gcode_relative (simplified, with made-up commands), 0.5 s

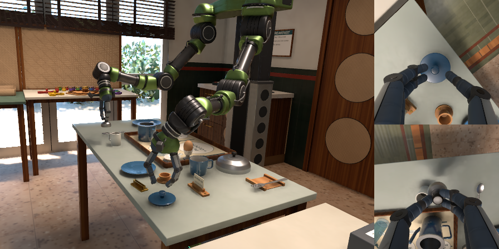R 678 -157 134, 0 0 -100, 0 -100 0, 13, tips 0 -15 146, 12 14 147, -12 16 146. L 686 517 71, 14 14 -98, 71 -71 0, 34, tips 0 26 146, 12 -25 147, -12 -25 147. Base. Camera 1059 1275 448, -50 -84 -23, -86 50 5

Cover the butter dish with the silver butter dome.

T1 G91 G1 X10.4 Y115.0 Z18.8 A0.0 B0.0 C11.6 S0.0
T2 G91 G1 X0.0 Y0.3 Z-0.2 A0.0 B0.0 C0.0 S34.1
